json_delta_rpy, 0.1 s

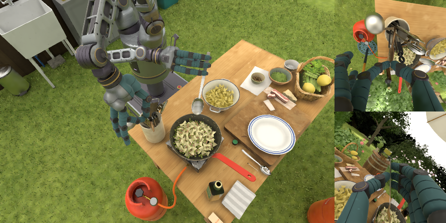R 113 706 416, -40 92 5, 72 28 64, 0, tips 0 -13 231, 37 12 234, 0 11 234, -37 11 234. L 499 679 361, -15 26 -95, -99 -8 13, 0, tips 0 14 231, 37 -133 228, 0 -9 234, -37 -132 228. Camera 668 1140 1091, -30 -46 -84, -73 67 -10

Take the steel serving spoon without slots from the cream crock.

{"right": {"position": {"x": 0.1, "y": 0.0, "z": 0.0}}, "left": {"position": {"x": 1.5, "y": -1.7, "z": 0.4}, "rotation": {"roll": 0.4, "pitch": 0.6, "yaw": 2.6}, "index": {"index_x": 0.0, "index_y": 1.3, "index_z": -0.4}, "ring": {"ring_x": 0.0, "ring_y": 2.3, "ring_z": 1.5}}}
